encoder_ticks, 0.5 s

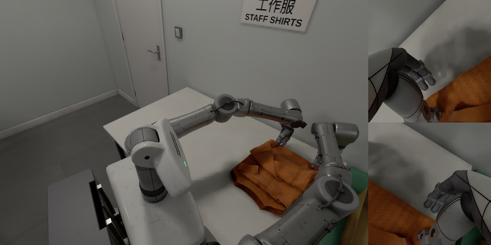R joints 87 23 -68 42 79 -82 34, 818 -119 72, -42 -1 -91, 91 3 -42, 41, tips 14 22 134, 25 79 136, 7 79 135, -11 80 131. L joints 98 21 -100 44 107 -69 45, 808 66 66, -42 -4 -91, -90 -7 42, 40, tips 14 -22 134, 25 -79 136, 6 -79 136, -11 -79 131. Torso joints 588. Base. Camera -4 -257 792, 40 67 -63, 85 -53 -2
3036,2315,1273,2530,2950,1117,2435,41,14,22,134,25,79,136,7,79,135,-11,80,131,3164,2285,909,2546,3269,1259,2558,40,14,-22,134,25,-79,136,6,-79,136,-11,-79,131,588,0,0,2048

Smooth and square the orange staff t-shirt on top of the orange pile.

3050,2327,1280,2545,2948,1103,2444,40,14,21,134,25,80,136,7,79,135,-12,80,131,3183,2290,912,2547,3274,1241,2556,40,14,-22,134,25,-79,136,6,-79,135,-11,-79,131,587,0,0,2048
